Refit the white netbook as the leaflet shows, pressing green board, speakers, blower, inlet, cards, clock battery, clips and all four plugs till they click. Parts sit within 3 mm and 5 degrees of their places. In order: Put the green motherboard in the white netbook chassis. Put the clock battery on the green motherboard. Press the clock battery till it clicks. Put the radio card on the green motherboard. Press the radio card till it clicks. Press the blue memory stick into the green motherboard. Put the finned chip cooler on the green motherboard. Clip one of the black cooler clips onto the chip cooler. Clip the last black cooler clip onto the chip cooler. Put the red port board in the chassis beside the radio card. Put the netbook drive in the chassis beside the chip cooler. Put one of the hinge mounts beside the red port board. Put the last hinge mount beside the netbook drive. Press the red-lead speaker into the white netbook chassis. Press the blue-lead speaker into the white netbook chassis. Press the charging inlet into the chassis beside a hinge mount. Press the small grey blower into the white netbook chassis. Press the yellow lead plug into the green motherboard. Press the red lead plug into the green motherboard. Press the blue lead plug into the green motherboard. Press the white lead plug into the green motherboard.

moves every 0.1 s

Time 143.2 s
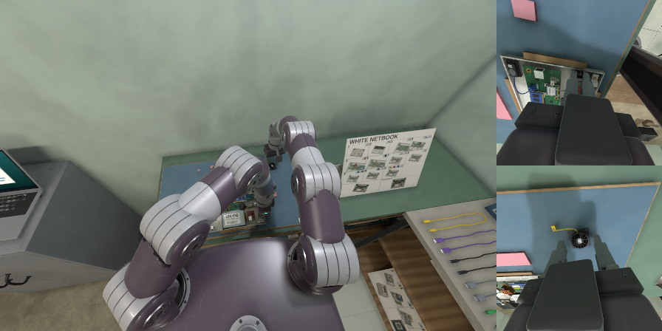C554 R529699400500600500596500530052e534597347 L512703330499600499516499401011e493583307

L499502499
L499502500
L499502500
hold
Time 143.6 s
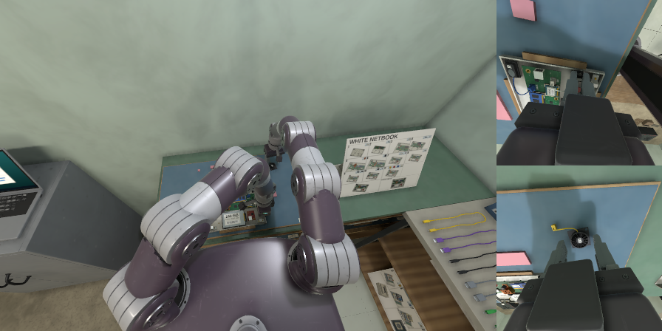C554 R530699400500600500596500530052e534597347 L513704331499600499516499401011e493584308

hold
L498501499
L497500499
L498500500
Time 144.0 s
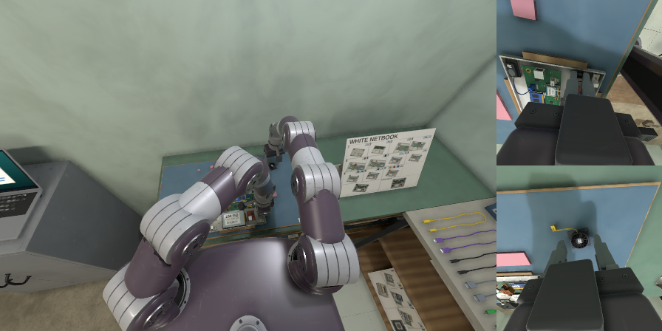C554 R529699400500600500596500530052e534597347 L512704331499600499516499401011e493584308

hold
L500499500
L501499500
L501499499
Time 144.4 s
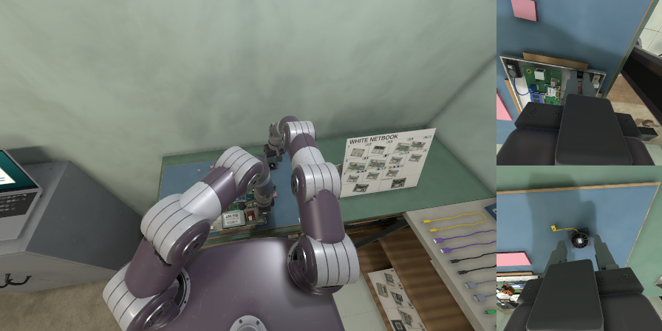C554 R530699400500600500596500530052e534597347 L512704331499600499516499401011e493584308

L501499498
L501499497
hold
L499500497
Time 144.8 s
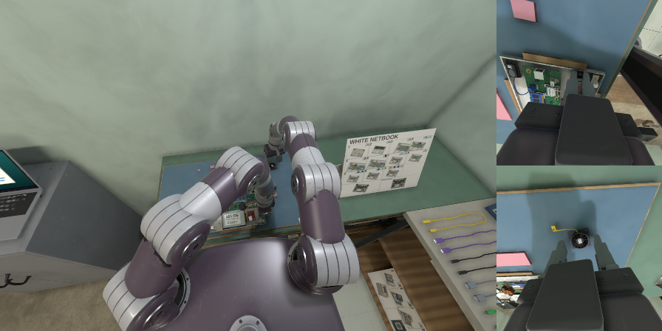C554 R530699400500600500596500530052e534597346 L513704330499600499517499401011e494584307

L498500498
L497500498
L497500499
hold
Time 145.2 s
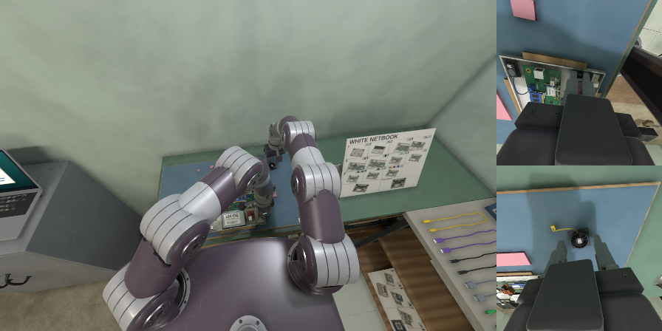C554 R529699400500600500596500530052e534597347 L512704331499600499516499401011e493584307

L499501499
L500501499
hold
hold
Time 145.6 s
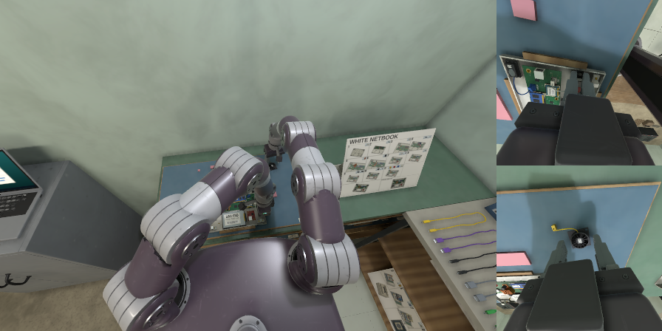C554 R530699400500600500596500530052e534597347 L512704331499600499516499401011e493584308

L500501499
hold
hold
L499502499
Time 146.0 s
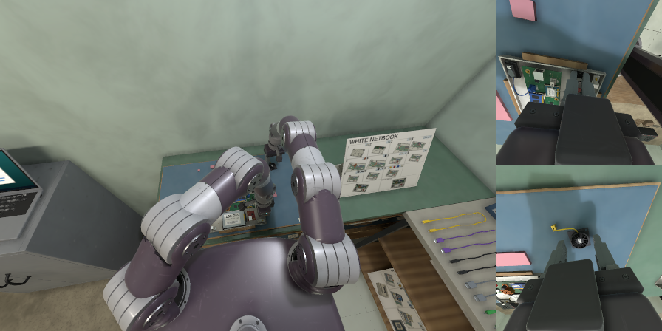C554 R530699400500600500596500530052e534597347 L512704331499600499516499401011e493584308

L499504499
L499506499
L499508499
L500508498
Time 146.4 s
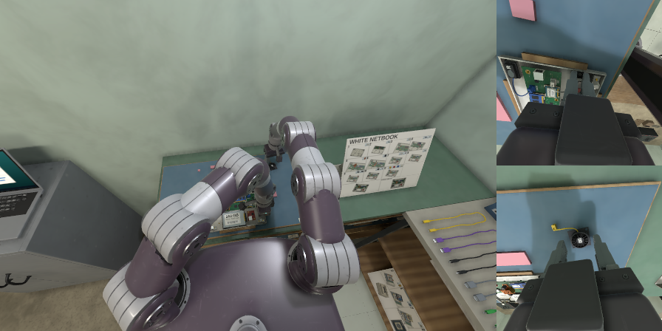C554 R530699400500600500596500530052e534597347 L513705331499600499516499401011e494585308

hold
hold
L500504498
L499501498
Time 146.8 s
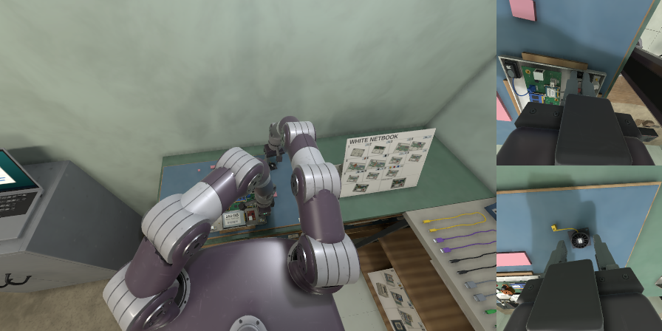C554 R530699400500600500596500530052e534597347 L513705331499600499517499401011e494585308

L500500498
L500500498500500500510
L500500498500500500505
hold
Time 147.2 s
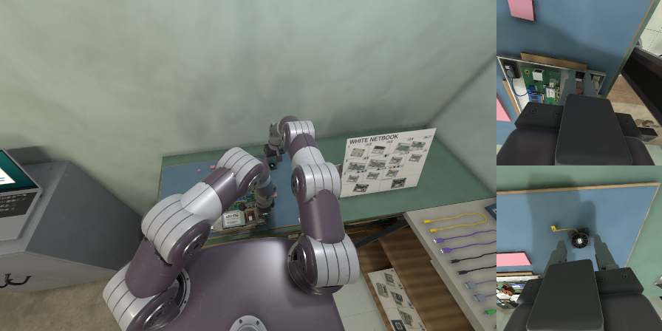C554 R530699400500600500596500530052e534597347 L513705331499600499517499401016e494585308

hold
hold
hold
hold
hold
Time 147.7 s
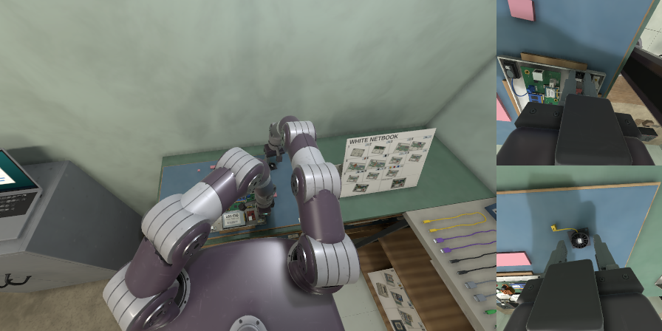C554 R530699400500600500596500530052e534597347 L513705331499600499517499401016e494585308

hold
R500498499500495500500 L499494499
R500497499500488500500 L499489499
R500496498500477500500 L498483499
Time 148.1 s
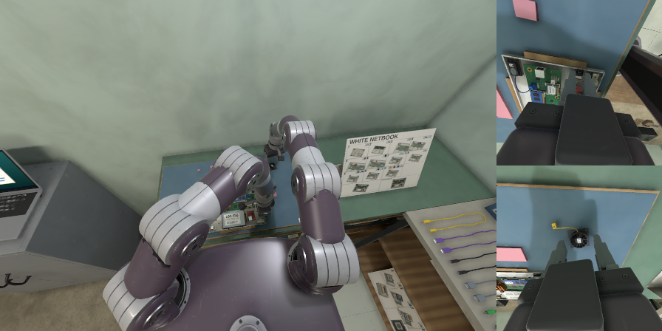C554 R530698400500600500593500538052e534597346 L512703330499600499517499401016e493583307

R501496498500466500500 L496479499
R502497498500457500500 L487482497
R502498498501452499500 L475487496500500500540
R502499498501450499500 L459491495500500500540
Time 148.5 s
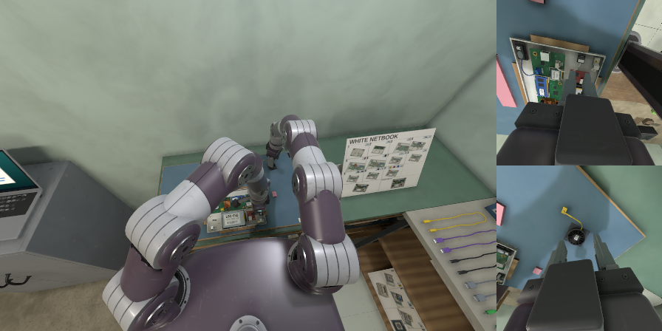C554 R531698400500600500546500589052e534596346 L505695330499600499517500401016e488575306

R502499498500450500500 L446491493500500500540
R502499498500453500500 L437490492500500500540
R501499498500457500500 L432490491500500500540
R501500498500468500500 L431490490500500501540
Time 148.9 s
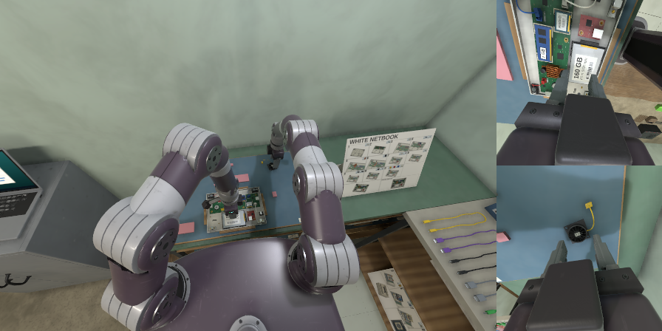C554 R532698399500600500481500598052e535596346 L478691326501600499516499401054e473567308

R501502498501479500500 L431490490500500501540
R500502499501489500500 L430490491500500501538
L431490491
R500499499500499499500 L430490491
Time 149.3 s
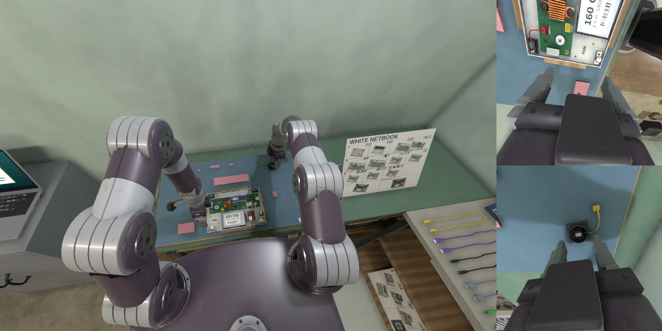C554 R532699399500600500467500594052e536596346 L449686322501600499516499401094e451562308

L431490491
L435491492
L442492492
L456493494
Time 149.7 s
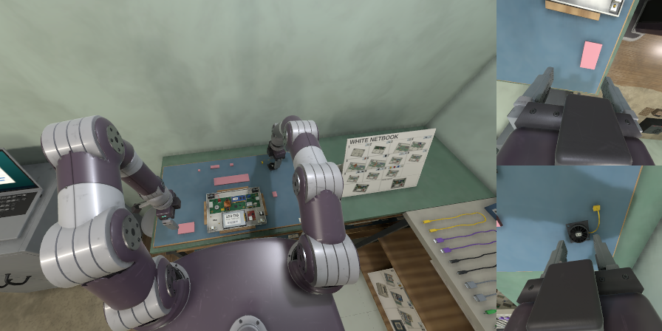C554 R533699399501600500466500594052e536596346 L423683319502600500516499401094e431558303

L471495496
L486497498
L495499499
hold
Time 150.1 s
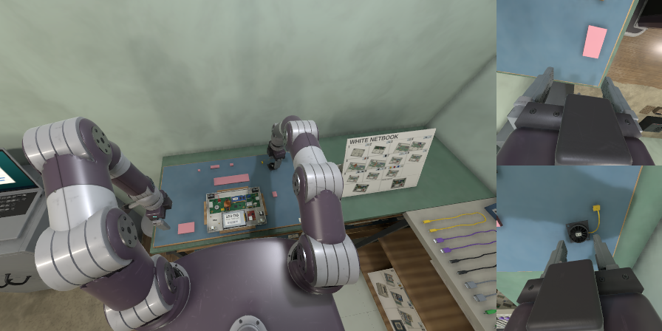C554 R532699399501600500466500594052e536596346 L418682318501600499516499401094e426558301

hold
hold
hold
hold
L501499499
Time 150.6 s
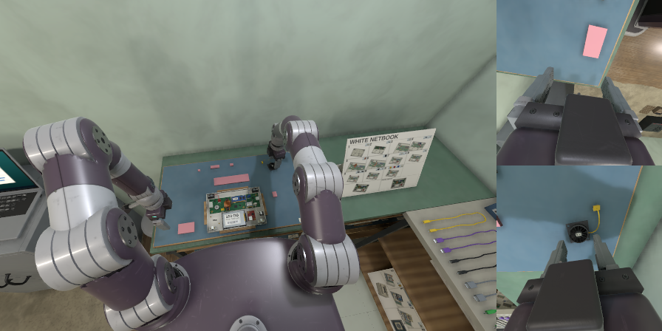C554 R533699399501600500466500594052e536596346 L418682318500600499516499401094e426558301

hold
L501500499
hold
hold
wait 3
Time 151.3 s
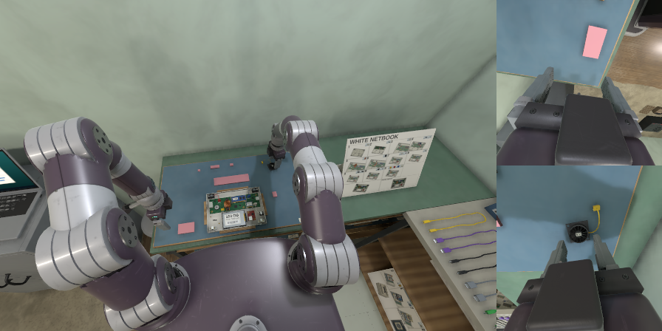C554 R533699399501600500466500594052e536596346 L418682318500600499516499401094e426558301

R500498499500506500500
R499497499500513500500
R498496500500523501500
R498496500500533501500
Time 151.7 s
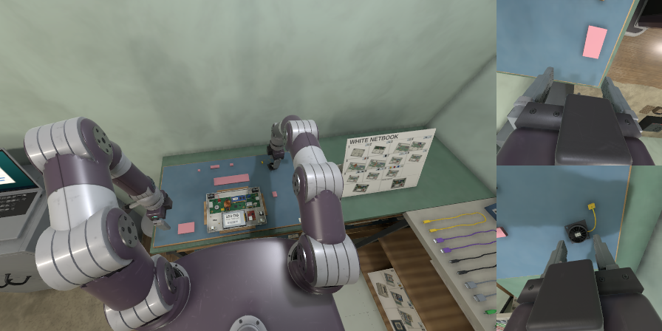C554 R532698399500600500486500599052e536596346 L418682318500600499516499401094e426558301

R498497500500543500500
R497499500500548500500
R497499500500550500500
R497499500500550500500
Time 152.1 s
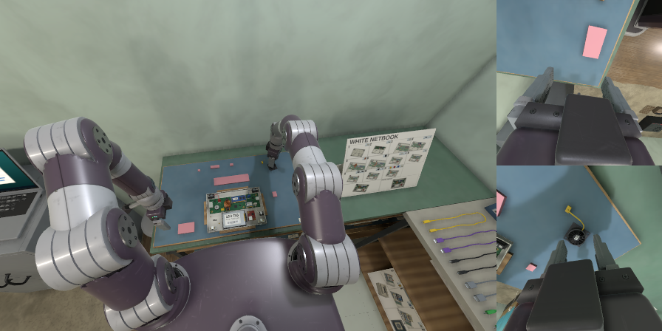C554 R531697400500600500552500585052e535596346 L418682318500600499516499401094e426558301

R498500500500546500500
R498501500500541500500
R499501500500530500500
R499502500500519500500
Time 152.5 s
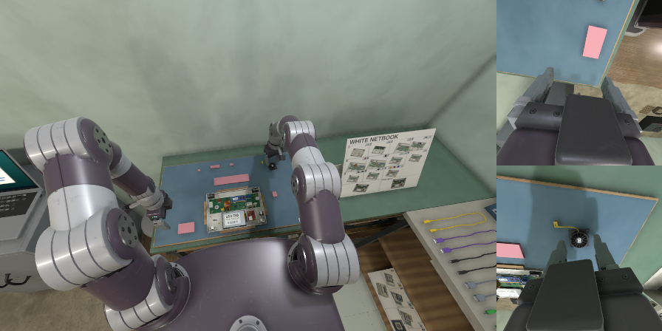C554 R530698400501600500589499545052e534597347 L418682318500600499516499401094e426558301

R500502499500510501500
hold
hold
R500499499
hold
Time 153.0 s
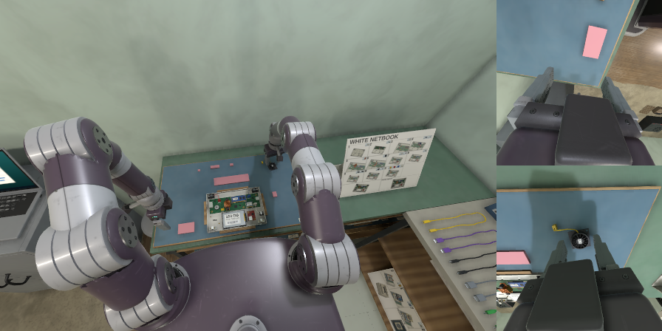C554 R530699400500600500595500533052e534598347 L418682318500600499516499401094e426558301

hold
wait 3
R501498499500495500500
R501496499500487500500
R501495498501476500500
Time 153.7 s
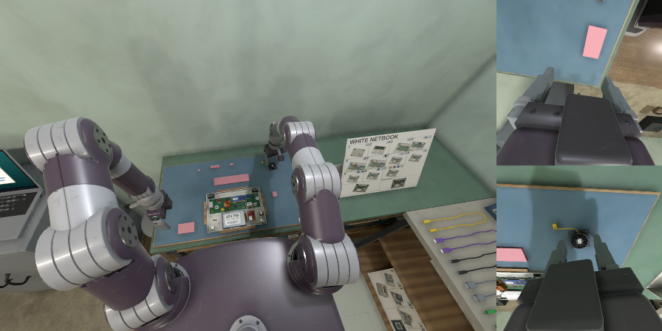C554 R530698400500600500591500541052e535597347 L418682318500600499516499401094e426558301

R502496497501467500500
R503498498500458499500
R503498498500452499500
R503499498500450500500
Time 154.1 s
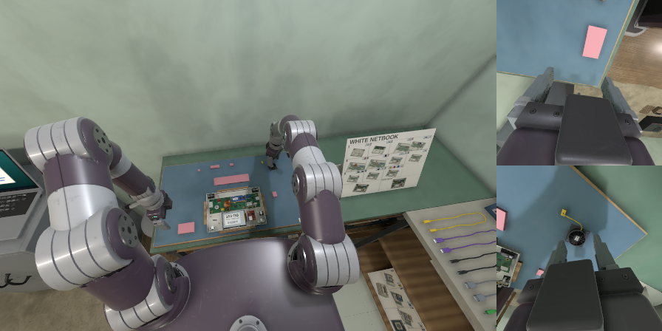C554 R531698400501600500559500581052e535596346 L418682318500600499516499401094e426558301

R504499498500450500500
R503500497500454500500
R502500497500460500500
R502501498500470500500
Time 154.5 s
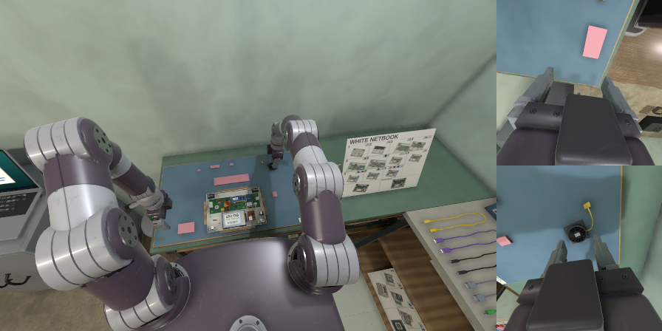C554 R532698399500600500484500599052e536596346 L418682318500600499516499401094e426558301

R502502499500481500500
R501502499500491500500
hold
hold
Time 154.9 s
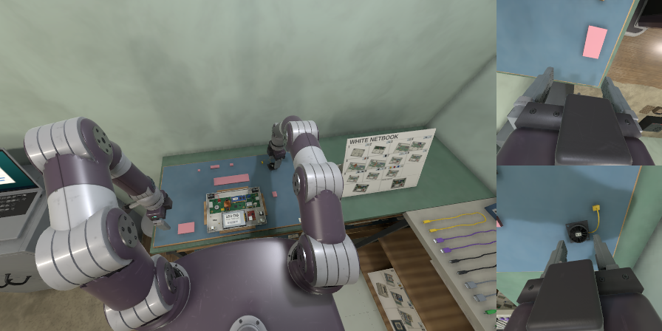C554 R532699399500600500467500594052e536596346 L418682318500600499516499401094e426558301

R500499499501500500500
hold
hold
hold
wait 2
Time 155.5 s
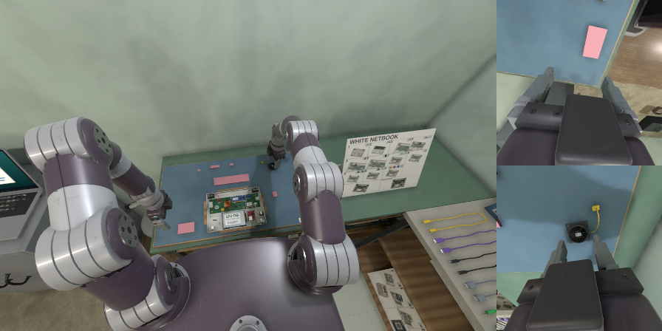C554 R532699399500600501467500594052e536596346 L418682318500600499516499401094e426558301

R500498499500505500500
R500497499500512500500
R499496499500523500500
R498496500500534500500
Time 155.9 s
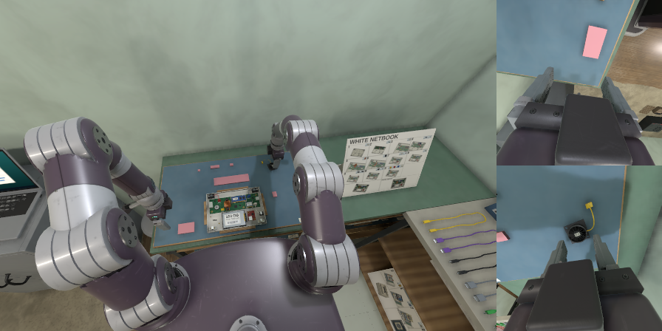C554 R532698399500600500493500600052e536596346 L418682318500600499516499401094e426558301

R497497500500543500500
R497499500500548500500
R497499500500549500500
R497499500500550501500
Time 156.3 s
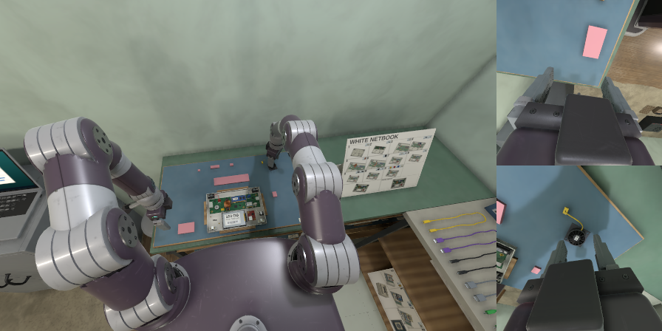C554 R531697400501600500560499580052e535596346 L418682318500600499516499401094e426558301

R498500500500547501500
R498500500500541500500
R498501501500530500500
R499502500500519500500
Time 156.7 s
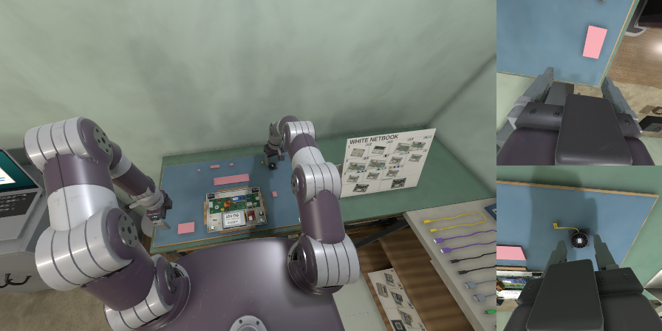C554 R530698400500600500593500538052e534597347 L418682318500600499516499401094e426558301

R500502499500510500500
hold
hold
hold
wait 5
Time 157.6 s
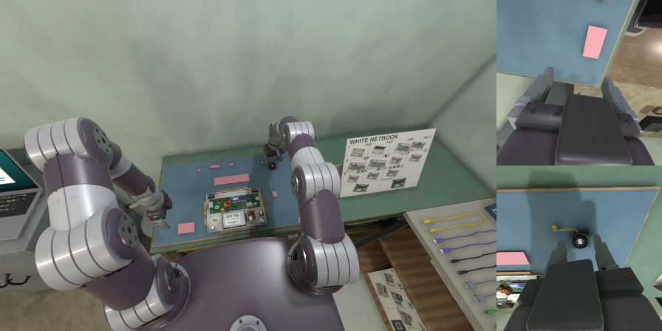C554 R530699400501600500595500533052e534598347 L418682318500600499516499401094e426558301

R501498499500494500500
R501497499500487500500
R502496498500477500500
R502496498500467500500
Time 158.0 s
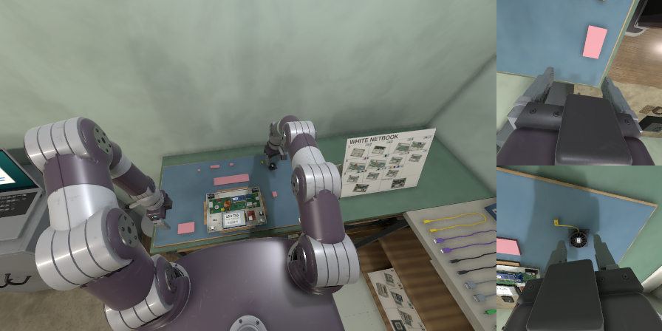C554 R530698400501600500583500556052e535597346 L418682318500600499516499401094e426558301

R503497498500458500500
R503498498500452500500
R503499498500449500500
R503499497500450500500
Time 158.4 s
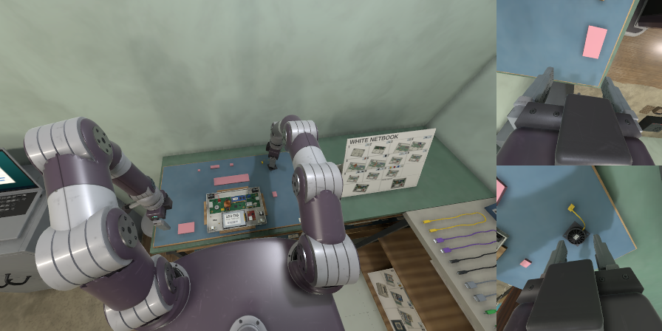C554 R531698400500600500525500597052e535596346 L418682318500600499516499401094e426558301

R503500497500453500500
R503500498500459500500
R502502498500470500500
R501502498500481500500
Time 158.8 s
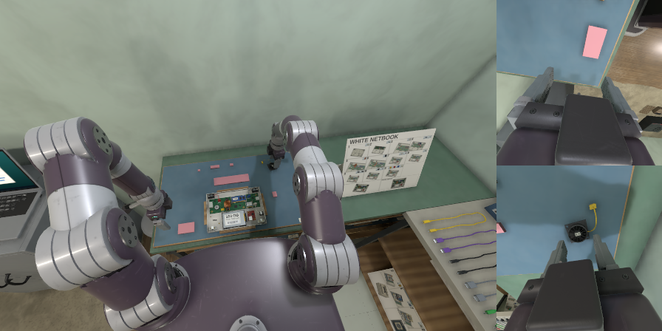C554 R532698399500600500472500596052e536596346 L418682318500600499516499401094e426558301

R501502498500491500500
hold
hold
R500499499501500500500
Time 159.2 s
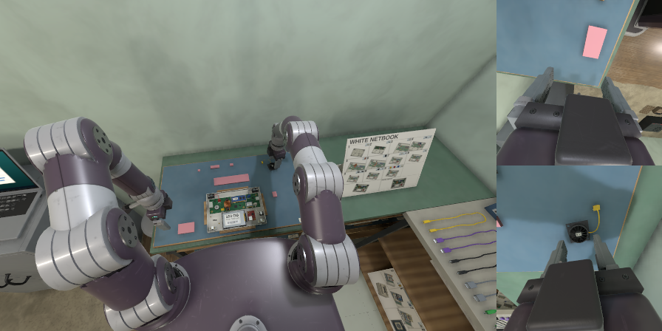C554 R533699399500600500467500594052e536597346 L418682318500600499516499401094e426558301

hold
hold
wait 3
R500498499500504500500
R500496499500509500500
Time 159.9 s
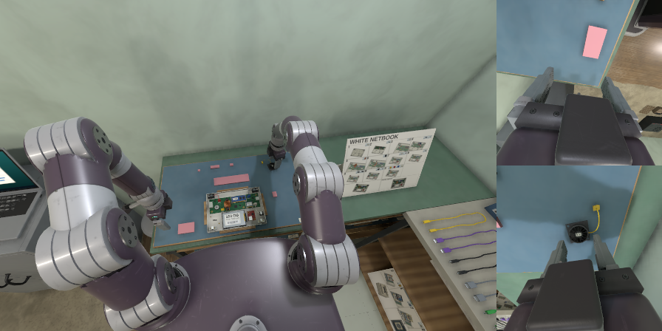C554 R532699399500600500469500595052e536596346 L418682318500600499516499401094e426558301

R499495500500518500500
R498496500500529500500
R498498500500540500500
R497499500500547500500
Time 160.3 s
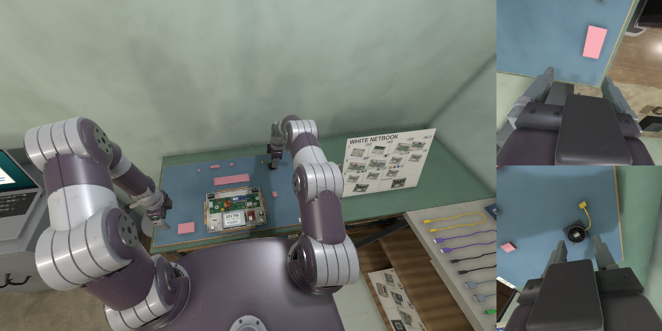C554 R532697400501600500511500599052e535596346 L418682318500600499516499401094e426558301

R497499500500549501500
R497499500500550501500
R497499500500547500500
R497500500500543500500
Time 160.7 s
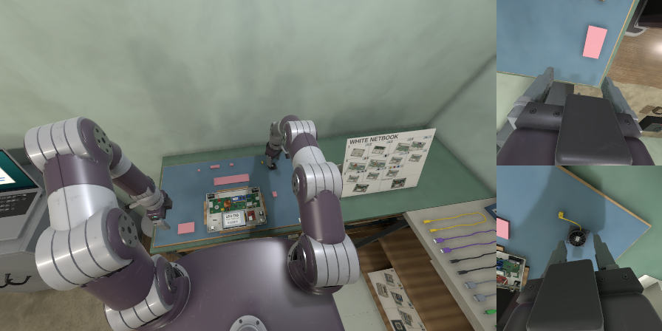C554 R531698400500600500569500573052e535596346 L418682318500600499516499401094e426558301

R498501501500534500500
R499502500500524500500
R500502499500513500500
hold
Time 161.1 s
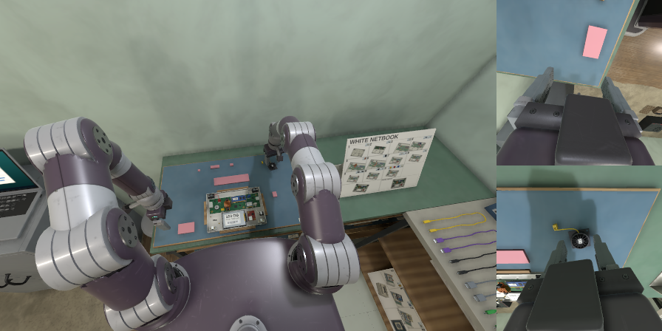C554 R530699400501600500594500534052e534598346 L418682318500600499516499401094e426558301

hold
hold
hold
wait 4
R501498499500495500500
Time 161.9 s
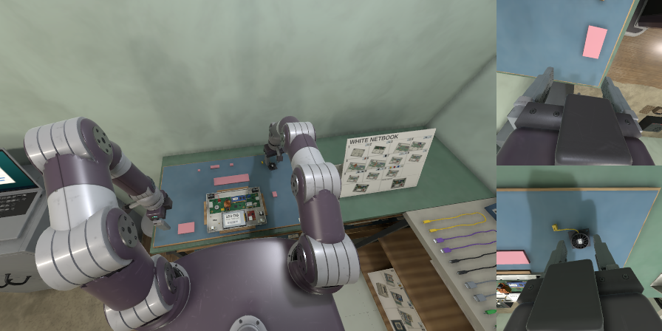C554 R530699400501600500594500535052e534598347 L418682318500600499516499401094e426558301

R501497499500488500500
R502496498500477500500
R502496498500466500500
R503497498500457500500
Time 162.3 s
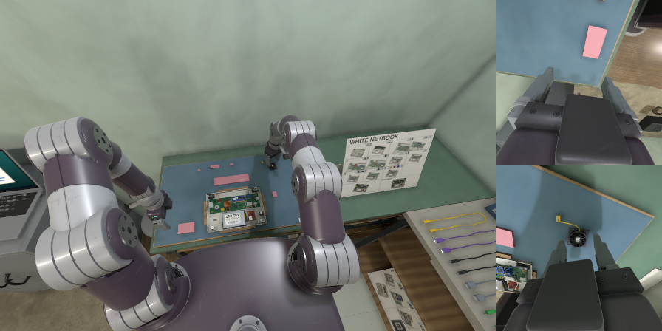C554 R530697400500600500572500569052e535597346 L418682318500600499516499401094e426558301

R503498497500452500500
R503499497500450500500
R503499498500450500500
R503500498500454500500
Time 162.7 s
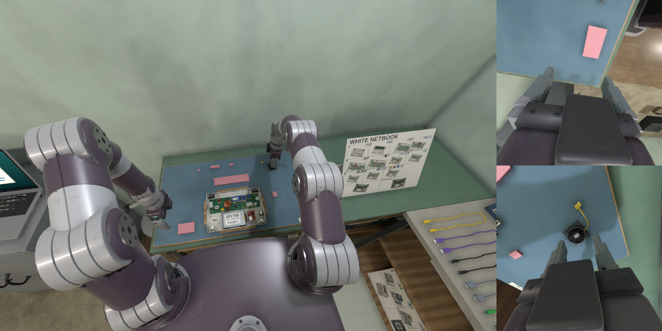C554 R532697400500600500507500600052e535596346 L418682318500600499516499401094e426558301

R503501498500459500500
R502502498500470500500
R502502498500482500500
R501501499501491500500
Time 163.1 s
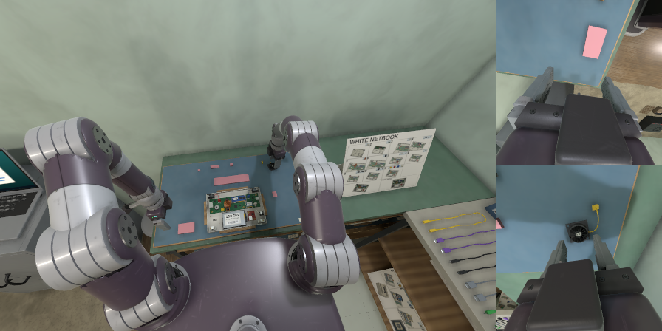C554 R533699399500600500468500595052e536597346 L418682318500600499516499401094e426558301

R500500499
R500499499500500500500
hold
hold
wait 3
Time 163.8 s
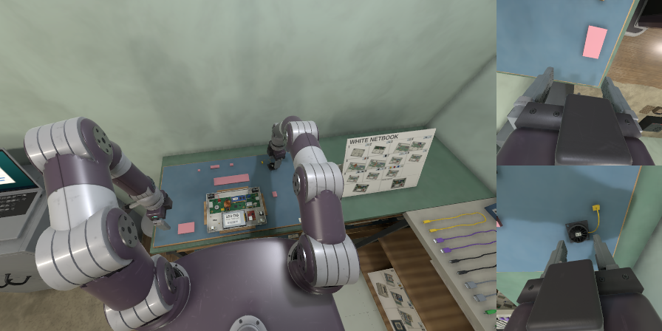C554 R533699399500600500467500594052e536597346 L418682318500600499516499401094e426558301

hold
R500498499500505500500
R499497499500512500500
R499496499500523500500
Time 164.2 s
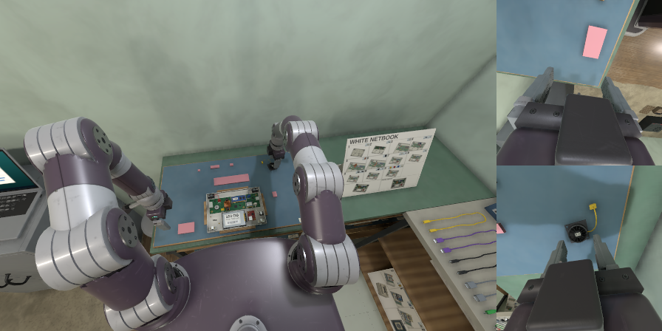C554 R532698399500600500479500598052e536596346 L418682318500600499516499401094e426558301

R498496500500534500500
R497497500500543500500
R497499500500548500500
R497499500500551500500
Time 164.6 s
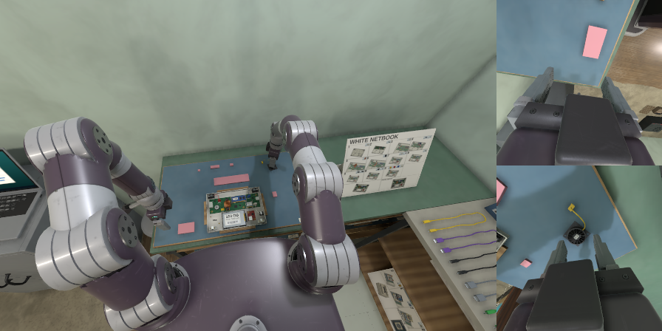C554 R531698400500600500544500590052e535596346 L418682318500600499516499401094e426558301

R497499501500551500500
R498500501500546500500
R498501500500540500500
R498501499500530500500
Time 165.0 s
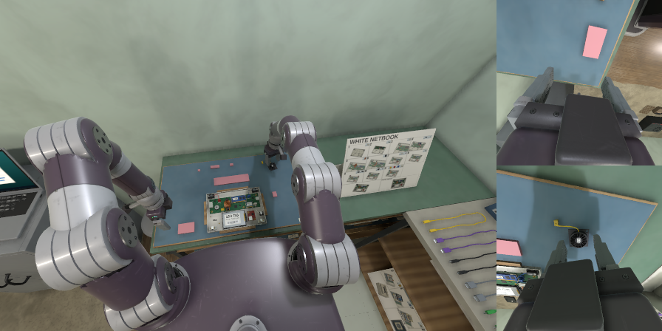C554 R530698400501600500590500544052e534597346 L418682318500600499516499401094e426558301

R499502499501519500500
R500502499501509501500
hold
R501499499500500500500
